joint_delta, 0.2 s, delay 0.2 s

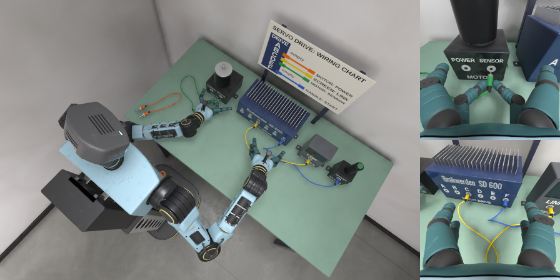R joints -19 32 28 131 53 -62 80, 480 -359 144, 83 19 -53, 22 -98 0, 112, tips 19 -66 131, 19 66 131, -19 66 131, -19 -66 131. L joints 13 -2 -49 94 -51 -62 151, 556 -19 71, 95 4 -32, 4 -100 -1, 112, tips 19 86 120, 19 -74 126, -19 -12 132, -19 11 132. Torso joints 725. Base. Camera 97 -355 1187, 24 20 -95, 62 -78 0

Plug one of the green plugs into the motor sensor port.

R500500500500500499500500t500500500i500500500m500500500r500500500 L518489510473505509502500t500499501i500500500m500516493r500485493
